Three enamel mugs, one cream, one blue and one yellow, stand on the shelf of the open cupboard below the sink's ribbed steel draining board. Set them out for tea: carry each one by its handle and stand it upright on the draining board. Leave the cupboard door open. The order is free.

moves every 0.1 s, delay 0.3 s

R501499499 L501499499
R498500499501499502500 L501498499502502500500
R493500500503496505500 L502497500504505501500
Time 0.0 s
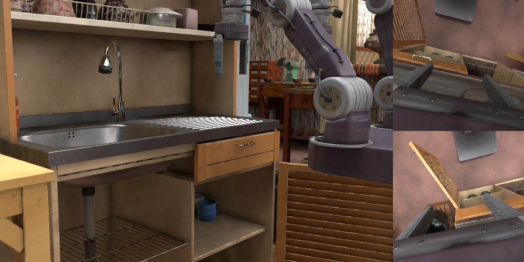C508 R609494643500600500431500427110e645442594 L528499597500600500431500427110e563456550

R487500500505493510500 L504494500508508502500
R481500500507490514500 L507492500513511504500
R477500500510489517500 L508490500517514506500
R474499500512489519500 L508489500519514509500
R472498501513490520500 L508488500520513512500
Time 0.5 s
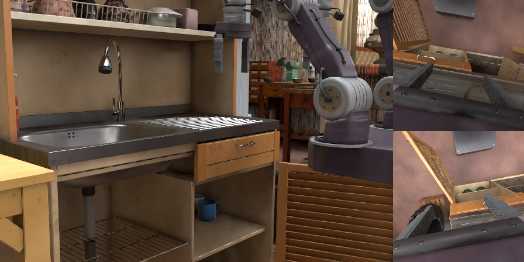C508 R604495643490599504437497422110e647441591 L529498597499600508425505434110e566453545

R471498501513491520500 L509487500522511514500
R473497501513493520500 L509487499522509516500
R476496501512496519500 L507487498521506516500
R482496501510498515500 L505489497517503514500
R488497502507500511500 L503493497512501511500
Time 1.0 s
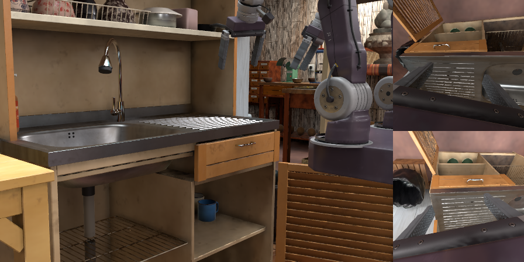C508 R590495644456588520454497411110e656440580 L534492598486588545410508457110e583441522

R493498502504501507500 L501496498507500506500
L500498499503500502500
hold
hold
hold
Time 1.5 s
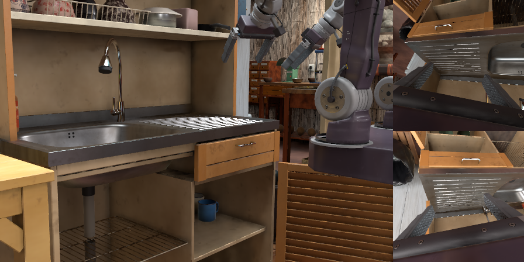C508 R583493645439573531455500410110e661441572 L536488596473571565408500462110e597441506

R500501500 L500501500
R500503500e499503500 L500503500e500503500
R500506500e500507500 L500506500e500507500
R500510500e500511500 L500510500e500511500
R500513500e500514500 L500513500e500514500
R500516500e500517500 L500516500e500517500
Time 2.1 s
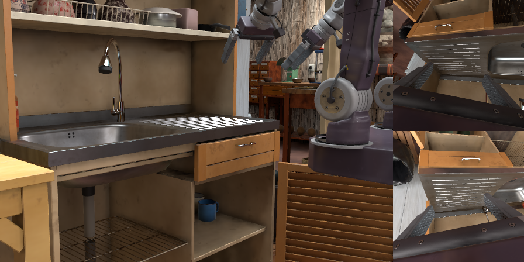C508 R583494645439573531455500410110e661442572 L536489596473571565408500462110e597442505

R500519500e500520500 L500519500e500520500
R500522500e500521500 L500522500e500521500
R500525500e500521500 L500525500e500521500
R500526500e499521501 L500526500e500521500
R500524500e500521500 L500524500e500521500
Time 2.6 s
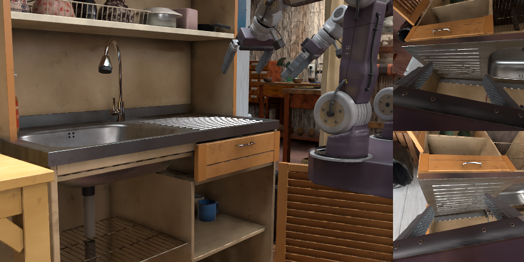C508 R583502645439573531455500410110e661450572 L536497596473571565408500462110e597450505

R500521500e500521500 L500521500e500521500
R500519500e500521500 L500520500e500521500
R500520500e500521500 L500520500e500521500
R500521500e500521500 L500520500e500521500
R500521500e500521500 L500521500e500521500
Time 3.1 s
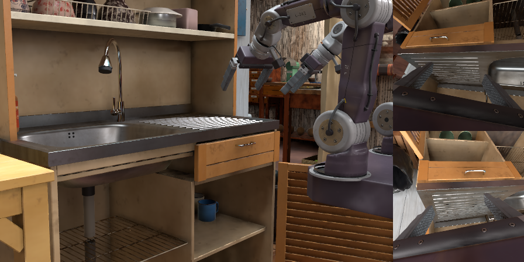C508 R583516645439573531455500410110e661461572 L536511597473571565408500462110e597461505

R500520500e500521500 L500520500e500521500
R500521500e500521500 L500521500e500521500
R500520500e500521500 L499520500e500521500
R500519499e500521500 L499520500e500521500
R500521499e500521500 L500521500e500521499
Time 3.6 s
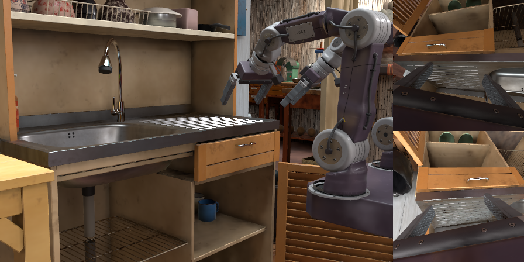C508 R583527645439573531455500410110e661472572 L536522597473571565408500462110e597472505

R499521500e499521501 L500521500e501521499
R499520500e499521501 L500520500e501521499
R500520500e500521500 L500520500e501521499
R500520500e500521500 L500520500e500521499
R500521500e500521500 L500521500e500521499
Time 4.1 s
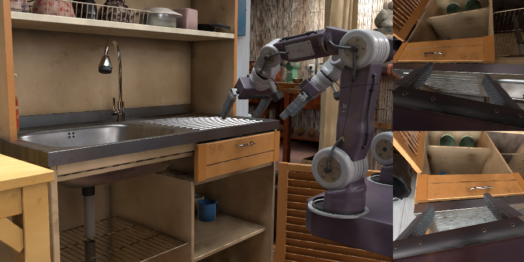C508 R583538645439573531455500410110e661483572 L536533597473570566408500462110e597483505

R500521500e500521500 L500521500e500521499
R500521500e500521500 L500521500e500521499
R500520500e500521500 L500520500e500521499
R500521500e500521500 L500521500e500521499
R500520500e500521500 L500520500e500521499
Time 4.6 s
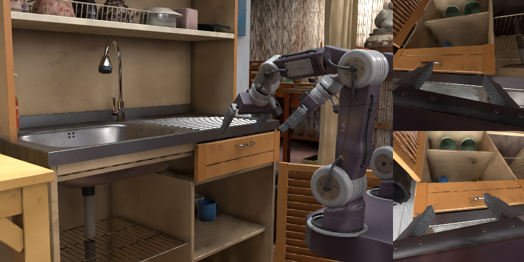C508 R583549645439573531455500410110e661495572 L536543597473571565408500462110e597495505

R500520500e500521500 L500520500e500521499
R500520500e500521500 L500520500e500521499
R500521500e500521500 L500521500e500521500
R500520500e500521500 L500520500e500521500
R500520500e500521500 L500520500e500521500
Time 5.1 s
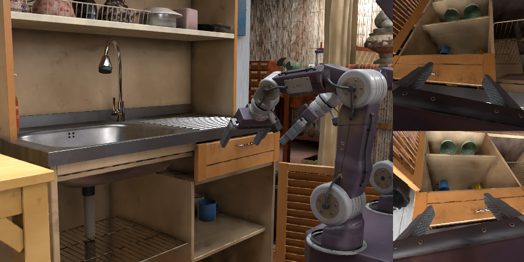C508 R583561645439573531455500410110e661506572 L536556597473571565408500462110e597506505

R500521500e500521500 L500522500e500521499
R500521500e500521500 L500521500e500521499
R500521500e500521500 L499521500e500521499
R500521500e500521500 L499521499e500521500
R500520500e500521500 L500520500e500521499
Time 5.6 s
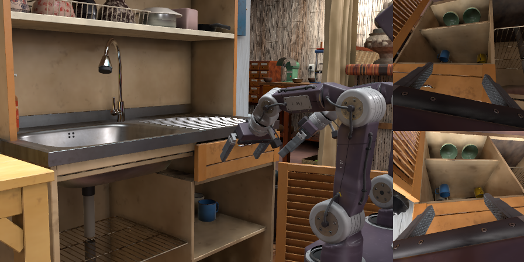C508 R583572645439573531455500410110e661517572 L536567597473571565408500462110e597517505

R500520500e500521500 L500520500e500521499
R500521500e500521500 L500521500e500521499
R500521500e500521500 L500521500e500521499
R500519500e500521500 L500519500e500521499
R500516500e500521500 L500516500e500521499
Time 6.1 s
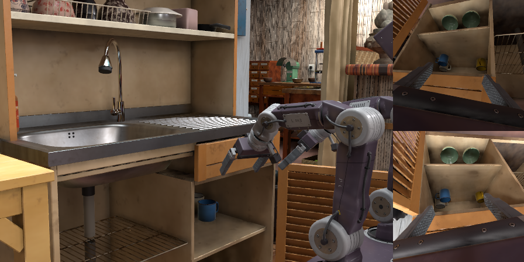C508 R583583645439573531455500410110e661528572 L536578596473571565408500462110e597528505

R500513500e500519500 L500513500e500520499
R500510500e500514500 L500510500e500514499
R500507500e500508500 L500507500e500508500
hold
hold
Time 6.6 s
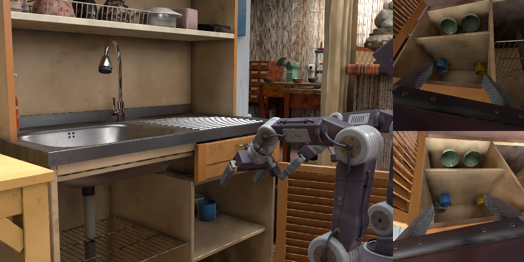C508 R583592645439573531455500410110e661539572 L536587597473571565408500462110e597539505

R500501500
hold
hold
hold
R500503500e500503500 L500504500e500504499
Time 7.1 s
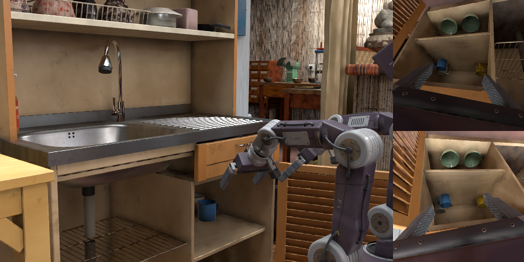C508 R583593645439573531455500410110e661541572 L536588596473571565408500462110e597541505

R500510500e500510500 L500510500e500510499
R500516500e500516500 L500515500e500516499
R500515500e500516500 L500515500e500516499
R500509500e500510500 L500509500e500510500
hold
hold
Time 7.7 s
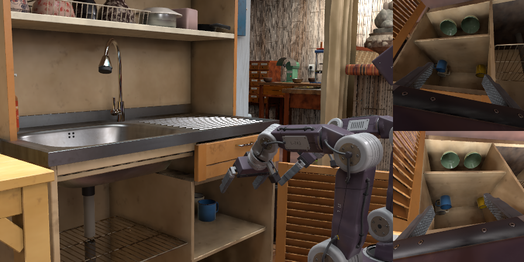C508 R583597645439573530455500410110e661545572 L536592596473571565408500462110e597545505

R505492503500500499500 L493507502496501505460
R512483506499501497500 L486515506492502510460
R520473511500503496500 L479524511487505517460
R526467515500506496500 L474529514483508523460
R531465518500510497500 L472531518481513527468
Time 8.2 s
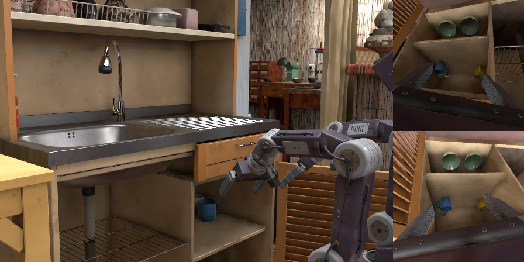C508 R584598645439573530455500410110e661547572 L535595597471571564408497462110e597547506

R534468520501513498500 L472531521480516529500
R534473520501516499500 L473530523479519529500
R532477520500517500500 L475528525478521528500
R530481519500516500500 L475526527478522527500
R529483519501516501500 L474525530478523527500
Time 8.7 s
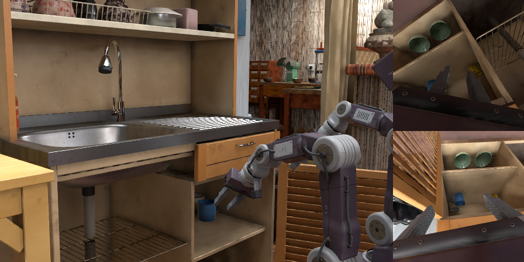C508 R596584652447576536446503416110e659547572 L523609604454573551412456482038e587547518

R528485517501516501500 L471523531477523528500
R526486516501515501500 L470521533477522528500
R520489513501511501500 L469518533477521528500
R514492508501508501500 L469516533476520529500
R507496504 L469513532476519530500
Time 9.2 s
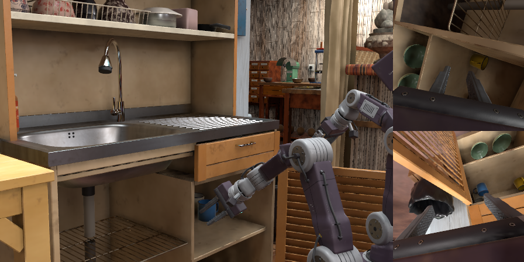C508 R614572663460576552423502437110e657547572 L508625620436563545454422543038e577553539

R503498501 L470511530476519530500
L470511529476518530500
R500499499 L471510528476516530500
L473509525478515529500
L477507521480513526500
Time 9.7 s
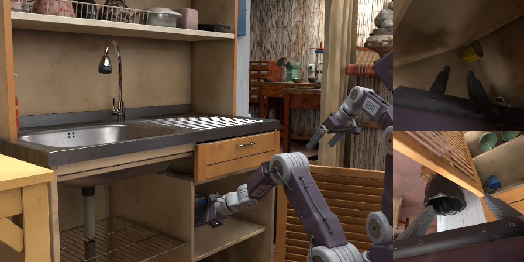C508 R621569667465575557415501447110e656547573 L492634637424547546514443581038e567567559

L483505515485509521500
L488502510490506515500
L494500505495504508500
L498498501
L500498499500500501500
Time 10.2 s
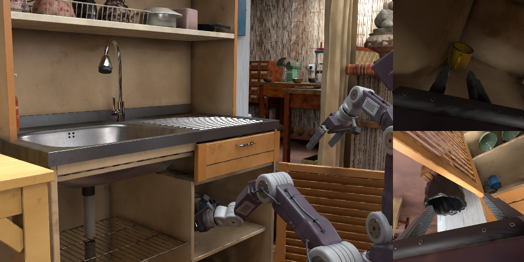C508 R621569667465575557415502447110e656547573 L480640650419528551551492586038e560584569

hold
hold
hold
hold
hold
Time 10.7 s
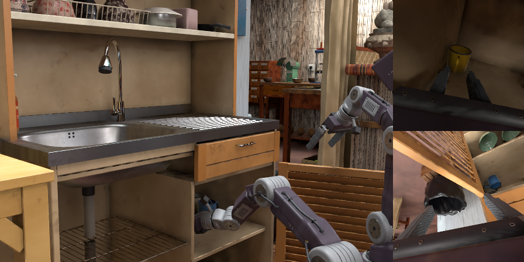C508 R621569667465575557415502447110e656547573 L478640651418524552554500584038e559586570

R500498499
L500498499
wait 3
L490502504
L481506509500501500500
L475508512
L474507512
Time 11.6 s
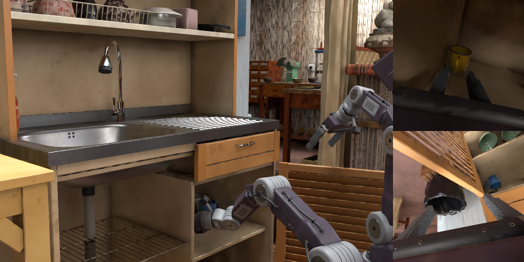C508 R620569666465575557415502447110e656547573 L478640651418524552554500584038e559586570

L476506512
L479505512
L484503510
L488502508
R501499499 L492500505
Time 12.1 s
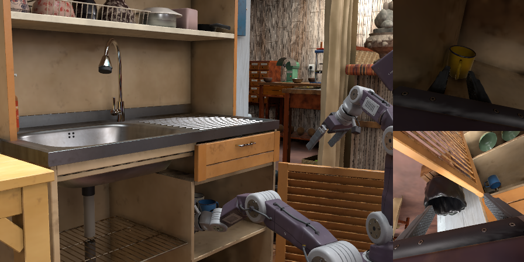C508 R620569666465575557415502447110e656547573 L466644657419525553554500584038e552600572

L495500503
L498499502
hold
hold
L500499499500501500462
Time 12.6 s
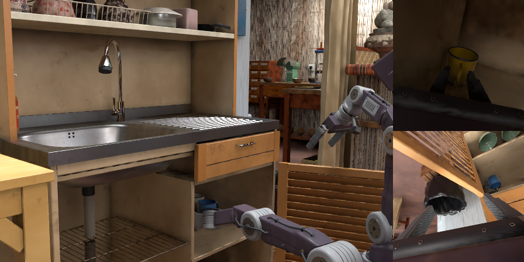C508 R621568666465575557415502447110e656547573 L460646661419525553555500584038e550614573

hold
hold
hold
L500498500
L500494500
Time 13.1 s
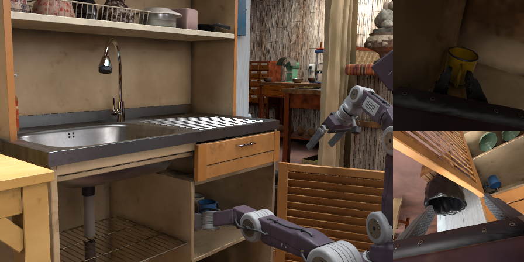C508 R621568666465575557415502447110e656547573 L460646661419524554555500583015e550614573

L501489500
L501486500
L500487500
L500491499
L500495499501500501500
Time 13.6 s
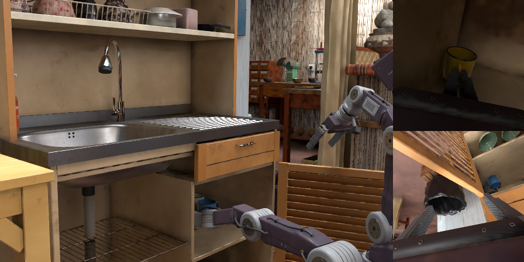C508 R621569666465575557415502447110e656547573 L460644661419525554555500583008e550613573

hold
hold
L505500499500498500500
L510502498500496499500
L517502496500495499500
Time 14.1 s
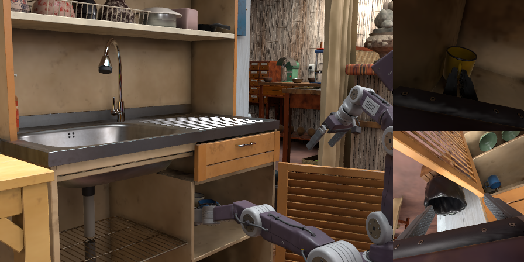C508 R621569666465575557415502447110e656547573 L460641661419524554555500583008e550610573

L523501493500495499500
L533500489500495500500
L543499486501495501500
L549498482
L551499478501499501500
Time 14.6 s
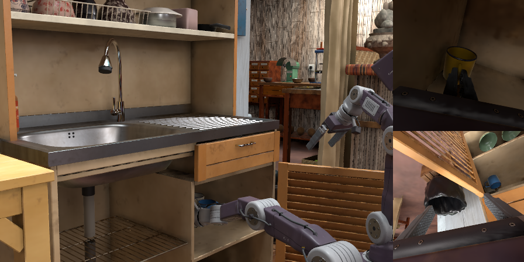C508 R621569666465575557415502447110e656547573 L467642660416525549550499587008e554604574

L553501473
L556502468500501501500
L557500463
L556497459500499500500
L552489456500493499500
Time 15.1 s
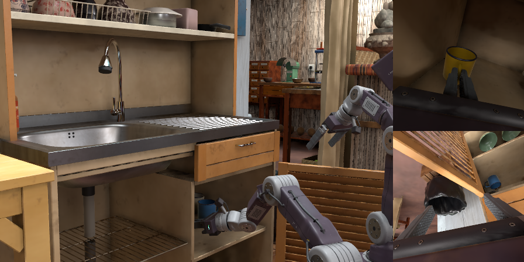C508 R621569666466575557415502447110e656547573 L492642649414523546547499588008e567584573

L546478453500487499500
L538464452500480500500
L531452453500476501500
L523444455500473500500
L517439457500472500500
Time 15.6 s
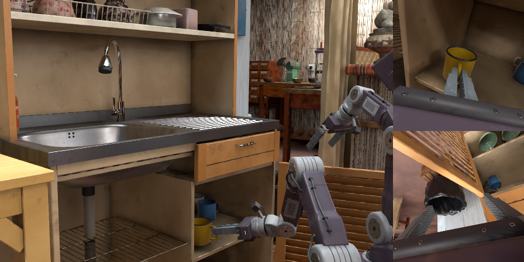C508 R621569666466575557415502447110e656547573 L520638627412524540541498591008e584568565

L511436460500473500500
L507434463499475501500
L502432467499478501500
L498431470500481501500
L494430474500485501500
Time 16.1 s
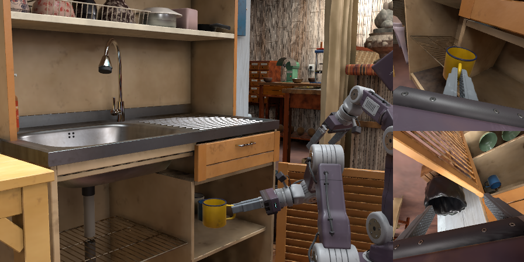C508 R621569666465575557415502447110e656547573 L532609604403524497496498600008e593558553

L491429477500490502500
L489429481500495502500
L487428483
L486428486499505502500
L484429492499511502500
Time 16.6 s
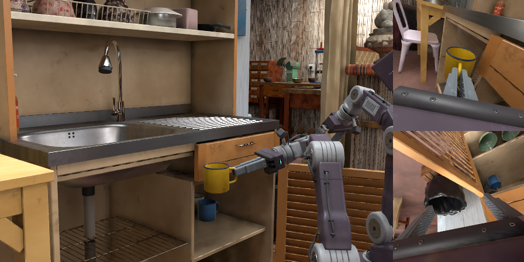C508 R621568666465575557415502447110e656547573 L530573589409525467466499594008e591555548

L482436503500517502500
L479447516500522502500
L477459535499530502500
L477470552500537502500
L479482568500541502500
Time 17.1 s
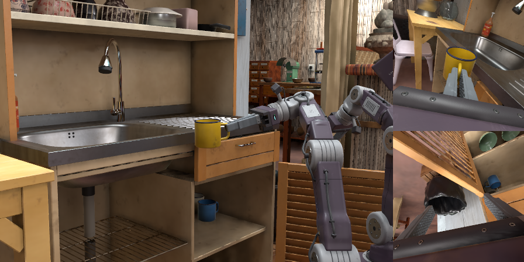C508 R621568666465575557415502447110e656547573 L523537585406526479478499598008e589554546

L483493575500542502500
L489503570501538502500
L494510557502532501500
L497511536502521501500
L498509517501510501500
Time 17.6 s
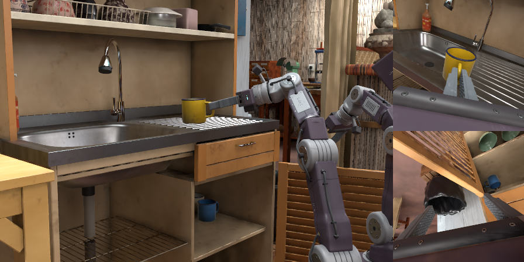C508 R621568666465574557416501447110e656547573 L512526613412526540541500591008e583553542

L500507505501504501500
L500505501
L501502500
L500502500499500499530
hold
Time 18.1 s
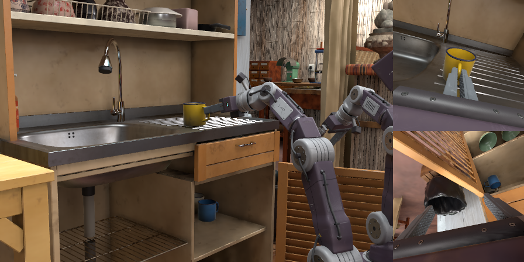C508 R621568666465575557415501447110e656547573 L510531631429523566568499573008e579551537

hold
hold
hold
hold
R494506496498499499460 L506497494
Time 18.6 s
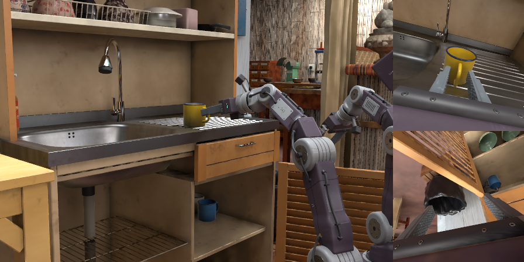C508 R621568666465575557415502447110e656547573 L510532631429524567568499573038e580551537

R487512492496497499460 L512495488
R483515490495496498460 L516493484
R481518489494495497460 L517493481
R476525487493493494460 L515493475500499499500
R472531486494490490486 L509493468500497499500
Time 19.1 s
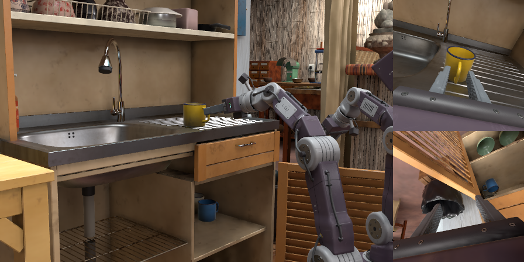C508 R617572664465577553417501444065e656547573 L513531628429524567568499573038e581550534

R470536489499485483500 L496494461500495498500
R470539494505480477500 L483496456500492498500
R473538501510477473500 L474498456499491499500
R477535507514476471500 L469499459499490499500
R481531511516475470500 L468500463499490499500
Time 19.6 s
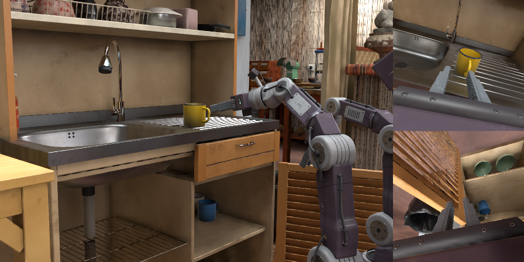C508 R603588659474587542430513430022e656547579 L516527611426524563565498576038e587547521

R482527513517475470500 L469500466499490500500
R482523515518475470500 L471500469499491500500
R480521516518476469500 L472500471499492500500
R478520517518476469500 L472500473499492501500
R476520518518475470500 L473500474499492501500
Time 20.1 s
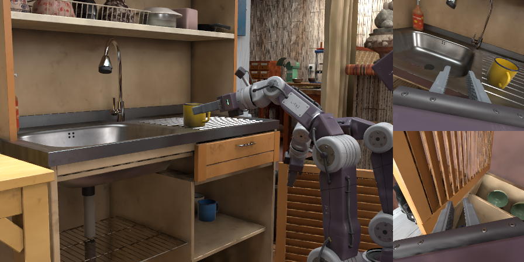C508 R592605664500581559486558420022e646547588 L500528592417526550551498586038e588547516

R473521521518474471500 L473500473499492501500
R468522523518474471500 L472501471500492501500
R464523527518475473500 L471501472500493501500
R461524529516475475500 L474500473500494502500
R460524531514476478500 L483499482500495502500
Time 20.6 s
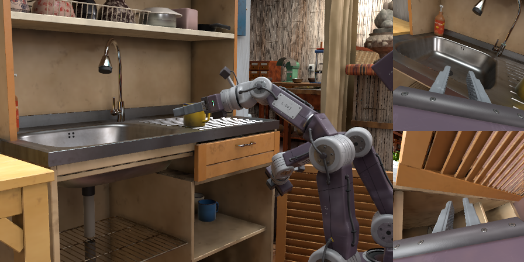C508 R579617674506555583556567451022e629552593 L485528577411526538539499592038e586547517

R460524533513477481500 L493499491
R457526537512476483500
R454527540512474483500
R455526539511474484500
R459524536511476486500
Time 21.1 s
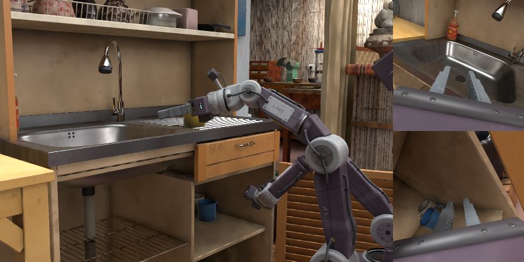C508 R557630690486533593591541499022e611565603 L476529568408524531532500595038e583547518

R470518528510481489500
R481513520507486491500
R492505511504492495500 L500499499
R499500505
hold
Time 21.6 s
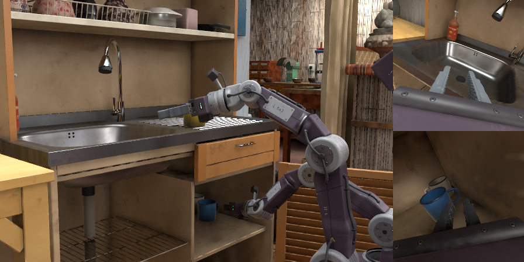C508 R536643707457525587590512541022e603583618 L476528568408524531532500595038e583547518

hold
hold
hold
R501498502
R502498502
